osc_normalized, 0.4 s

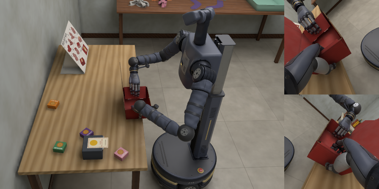R 401 -112 824, 1 24 -97, 0 97 24, 53, tips 15 21 124, 21 88 126, 4 91 125, -12 86 122, -27 87 110. L 407 115 796, 0 -3 -100, 2 100 -3, 6, tips 16 -40 123, 21 -60 124, 4 -62 124, -13 -63 121, -28 -60 109. Base. Camera 607 1453 2069, -12 -77 -62, -99 12 4

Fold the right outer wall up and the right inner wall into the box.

[0.002, -0.015, -0.064, -0.070, -0.005, -0.001, 0.05, 0.001, 0.016, 0.001, -0.001, -0.010, 0.000, 0.000, -0.017, 0.000, 0.000, 0.000, 0.000, 0.001, 0.007, 0.001, 0.000, 0.000, 0.000, 0.000, 0.000, 0.000, 1.00, 0.000, 0.000, 0.000, 0.000, 0.000, 0.000, 0.000, 0.000, 0.000, 0.000, 0.000, 0.000, 0.000, 0.000, 0.000, 0.000, 0.000, 0.000]
